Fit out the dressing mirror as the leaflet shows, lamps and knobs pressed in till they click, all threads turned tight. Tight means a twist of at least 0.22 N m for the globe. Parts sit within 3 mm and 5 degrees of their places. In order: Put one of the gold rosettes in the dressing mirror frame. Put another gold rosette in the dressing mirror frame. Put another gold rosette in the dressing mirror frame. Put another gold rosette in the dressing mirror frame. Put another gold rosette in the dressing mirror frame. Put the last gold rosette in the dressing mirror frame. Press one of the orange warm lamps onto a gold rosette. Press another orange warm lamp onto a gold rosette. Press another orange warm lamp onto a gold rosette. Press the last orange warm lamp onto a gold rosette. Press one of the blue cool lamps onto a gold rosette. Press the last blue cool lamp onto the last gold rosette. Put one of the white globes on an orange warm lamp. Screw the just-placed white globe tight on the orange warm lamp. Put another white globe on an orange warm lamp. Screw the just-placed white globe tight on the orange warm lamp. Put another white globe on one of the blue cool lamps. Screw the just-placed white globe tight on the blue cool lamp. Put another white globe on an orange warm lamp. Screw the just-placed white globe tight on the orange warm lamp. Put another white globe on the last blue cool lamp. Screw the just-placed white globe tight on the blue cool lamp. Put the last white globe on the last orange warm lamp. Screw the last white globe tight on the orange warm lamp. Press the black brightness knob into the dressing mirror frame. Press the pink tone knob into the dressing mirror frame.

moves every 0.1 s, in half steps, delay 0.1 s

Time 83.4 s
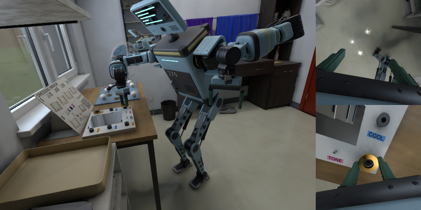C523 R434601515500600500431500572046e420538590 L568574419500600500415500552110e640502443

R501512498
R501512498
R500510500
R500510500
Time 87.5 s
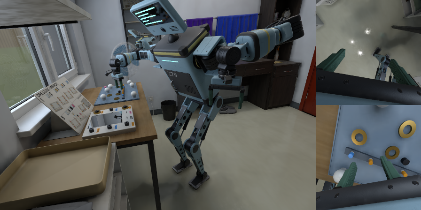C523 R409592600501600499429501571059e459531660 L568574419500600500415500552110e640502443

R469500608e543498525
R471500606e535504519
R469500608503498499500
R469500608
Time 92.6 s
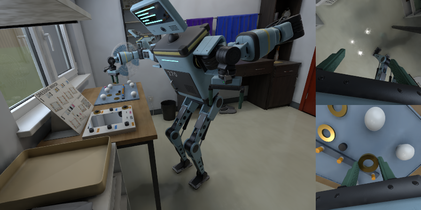C523 R391592642500600500416500554046e464531663 L568574419500600500415500552110e640502443

R516502389500480500500
R514502388498480499500
R514500388498482499500
R517500388498482499500
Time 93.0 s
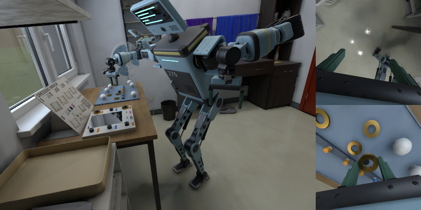C523 R394592619500600501409500542046e459531661 L568574419500600500415500552110e640502443

R516500389497482501500
R516502389497480501500
R516502389498480499500
R516500389500480500500
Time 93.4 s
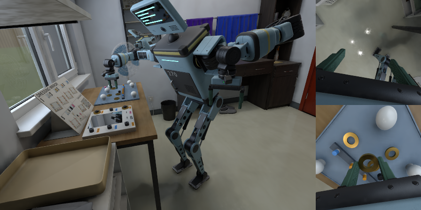C523 R398592595500600500404500528046e450531654 L568574419500600500415500552110e640502443

R514500388500482500500e440500442
R516502389498482499500e442496436
R514500391498482499500
R516502392500480500500
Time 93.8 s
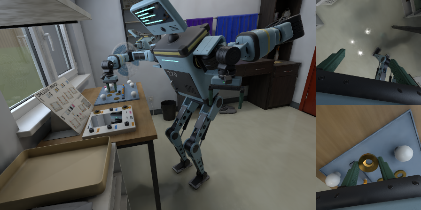C523 R401592571500600500401500515046e437532641 L568574419500600500415500552110e640502443

R516500389499480502500
R516500389498482499500
R516500389498482499500
R516502389498482499500e466500408
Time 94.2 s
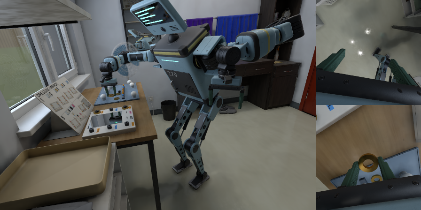C523 R405592544501600500400501498046e425533618 L568574419500600500415500552110e640502443

R514504391499482502500e470498402
R516506389499482502500
R517512395500486500500
R514516403498490499500
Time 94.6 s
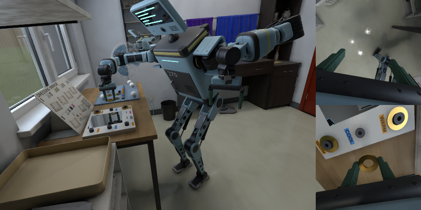C523 R409594521500600501401500486046e420534596 L568574419500600500415500552110e640502443

R511524428498492499500
R507524454
R504516481499498502500
hold
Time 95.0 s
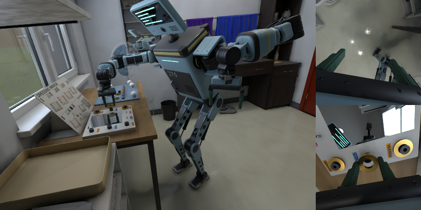C523 R411598510501600500402501482046e420536586 L568574419500600500415500552110e640502443

R499500502
hold
hold
R500502500
R501506498
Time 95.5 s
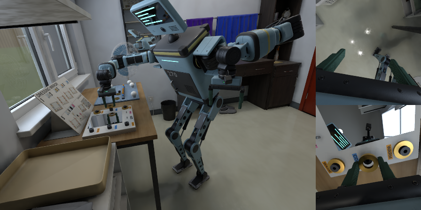C523 R411598510500600500402500482046e420536586 L568574419500600500415500552110e640502443

R503508499
R503506499
R500508500
R500510500
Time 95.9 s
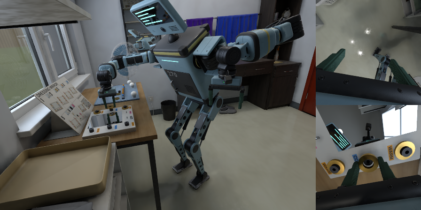C523 R411599509500600500402500482046e420537585 L568574419500600500415500552110e640502443

R500512500
R500512500
R500512500
R500510500
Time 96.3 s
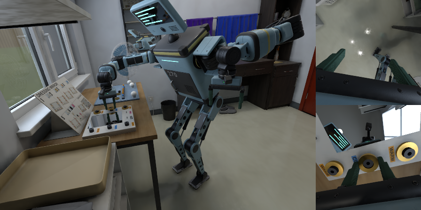C523 R411602510500600500402500482046e420538585 L568574419500600500415500552110e640502443

R500510500
R500512500
R500512500
R500510500
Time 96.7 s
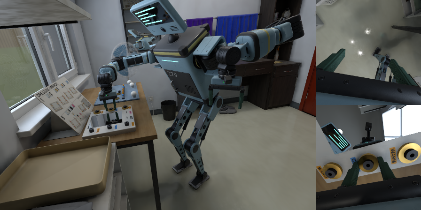C523 R411604510500600500402500482046e420539585 L568574419500600500415500552110e640502443

R500506500
hold
R500500500
hold
hold
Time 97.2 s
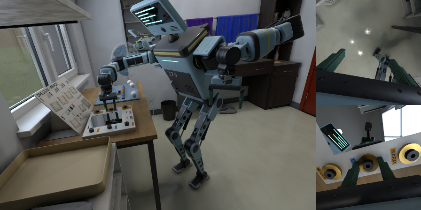C523 R411605509500600500402500482046e420540585 L568574419500600500415500552110e640502443

hold
hold
hold
R500500500500500500514
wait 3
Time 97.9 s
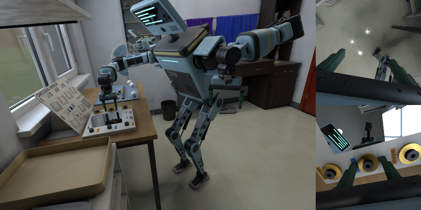C523 R411605509500600500402500482060e420540585 L568574419500600500415500552110e640502443

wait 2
R500488500
R500470500
R501458513500502500500
R503454534500508500500
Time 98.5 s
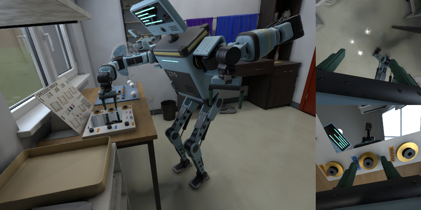C523 R411600510500600500402500483060e420538586 L568574419500600500415500552110e640502443

R506458562500514500500
R510466587500522500500
R512474603500528500500
R513482608501530498500
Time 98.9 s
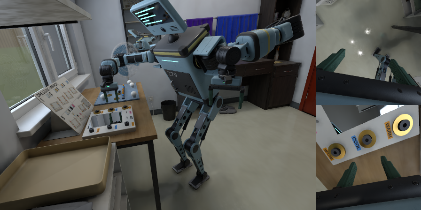C523 R413592528500600500400500498060e421534604 L568574419500600500415500552110e640502443

R513486608501532498500
R512490610500534500500
R512492610502532501500e544488598
R513492611503532499500
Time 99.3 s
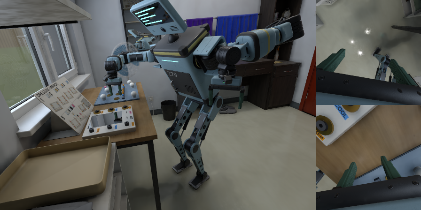C523 R415590548500600499402500519060e426533622 L568574419500600500415500552110e640502443

R513490608501532498500
R513490608500534500500
R513492608500534500500
R512492610503532499500
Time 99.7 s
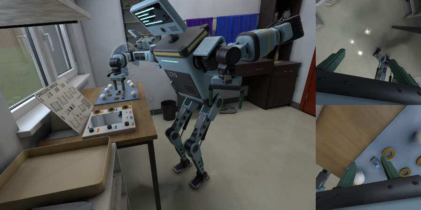C523 R418588572500600499410500543060e439532643 L568574419500600500415500552110e640502443

R513492608503532499500
R513492608502532501500
R513492611500532500500
R513490611501534498500
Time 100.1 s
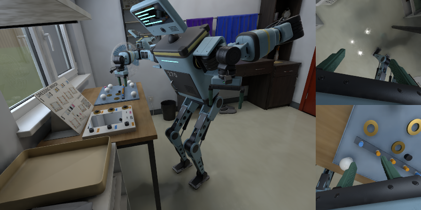C523 R420587595500600500422500563060e458531660 L568574419500600500415500552110e640502443

R513492608503532499500e593502542
R511492604503524499500e585508532
R509494589500518500500e575502522
R509496567500512500500e554498513
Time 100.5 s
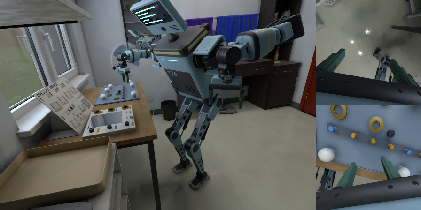C523 R423585618500600499437501578060e478531669 L568574419500600500415500552110e640501443

R506496541503506499500e527500507
R501496516
hold
R500502500500500500500
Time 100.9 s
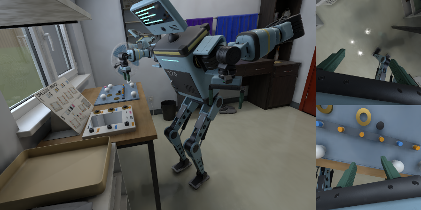C523 R424585625500600500441500581060e485531671 L568574419500600500415500552110e640501443

hold
B503501505
B511505519
R497500498 B521511538
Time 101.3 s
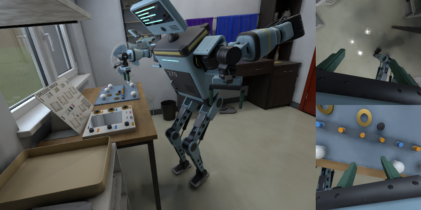C523 R421585622500600500439500579060e482531668 L570573418500600500414500550110e641501443

B528515551
B531516555
B528514549
B519510535
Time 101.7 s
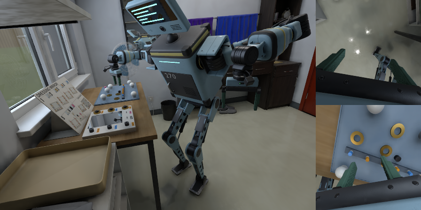C523 R406585591500600500429500570060e463531649 L582574410500600500408500538110e648501445

B508504516
hold
hold
hold
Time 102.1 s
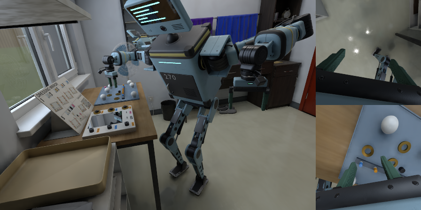C523 R403585581500600500426500567060e454531638 L586574408500600500406500534110e652501446

hold
hold
hold
hold
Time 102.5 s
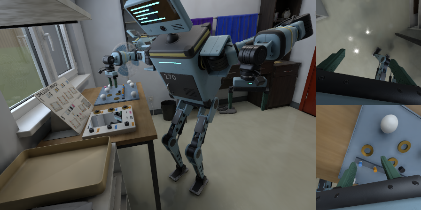C523 R403585581500600500426500567060e454531639 L586574408500600500406500534110e652501446

R503522499500504500500
R506544499500508500500
R507550500500508500500
R507544500499506502500
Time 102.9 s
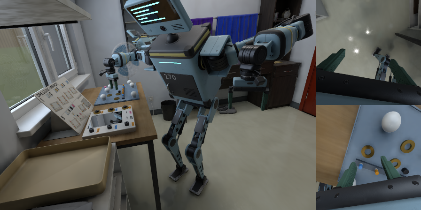C523 R404591581501600500428500570060e454531639 L586574408500600500406500534110e652501446

R506528499499504502500
R503510499500502500500
hold
hold
R498516499e497510498
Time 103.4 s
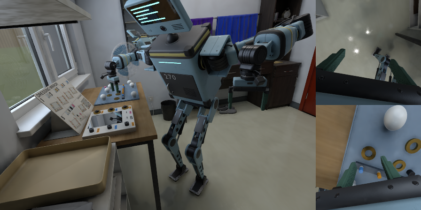C523 R404595581500600500430500572060e454530639 L586574408500600500406500534110e652501446

R497536501
R499552502
R499556502
R500546500
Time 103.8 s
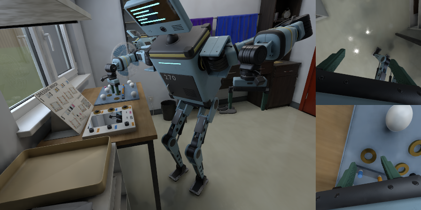C523 R404604581500600500430500572060e452531638 L586574408500600500406500534110e652502447

R502532501
R500522500
R500518500
R500510500
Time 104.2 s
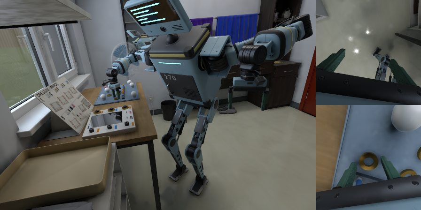C523 R404610581500600500430500572060e451531637 L586574408500600500406500534110e652502447

R500504500
hold
R500500500500500500478
hold
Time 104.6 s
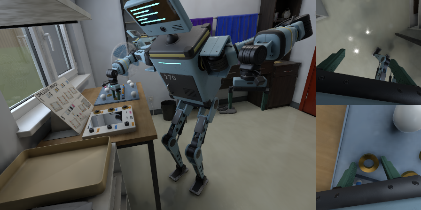C523 R404611581500600500430500572059e451531637 L586574408500600500406500534110e652502447

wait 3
R500500500500500500494
hold
hold
R501480498e506508502
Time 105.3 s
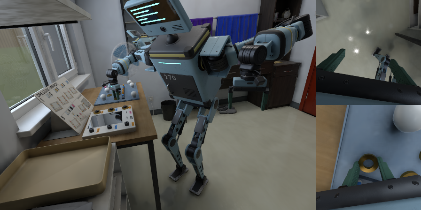C523 R404611581500600500430500572044e451531637 L586574408500600500406500534110e652502447

R501458491
R498442467
R498440440
R497450416
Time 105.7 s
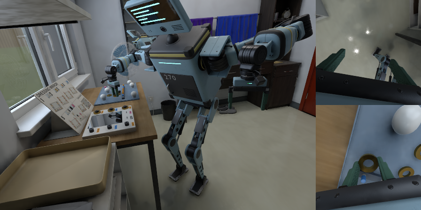C523 R404602577500600500430500572044e451531637 L586574408500600500406500534110e652502447

R499464400
R498478394
R499488392
R499496392497500501500
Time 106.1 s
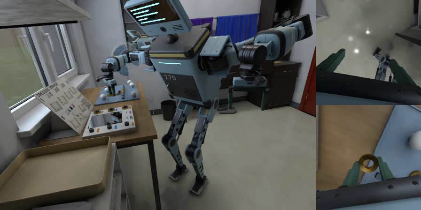C523 R404595556500600501430499571044e436531627 L586574408500600500406500534110e652502447

R500500391
R500502391498498499500e425496414
R500502391e432492405
R497500391
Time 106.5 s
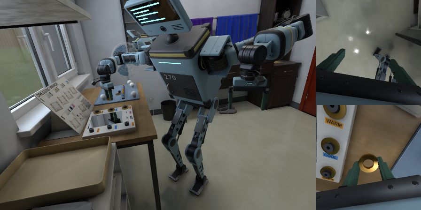C523 R404594532500600500429500571044e419532610 L586573408500600500406500534110e652502446

R501502393
R501500393
R501500393
R499502392
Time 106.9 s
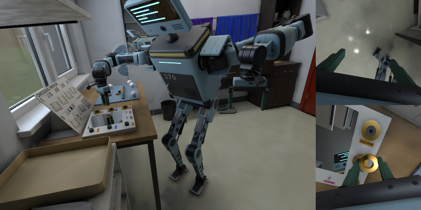C523 R404594509500600501429500571044e408531588 L586574408500600500406500534110e652501446

R499502392e481496397
R499500392e489494400
R499500392497498501500e496498400
R501502393
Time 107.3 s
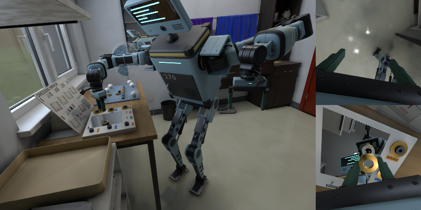C523 R404594486500600501429500571044e404531565 L586574408500600500406500534110e652501446

R499502395
R501504393500500500500
R501504393
R498508397
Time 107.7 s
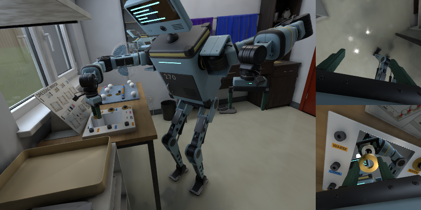C523 R404595463501600501429500570044e407532542 L586574408500600500406500534110e652501446

R497510406
R500516427
R499516453
R498510479
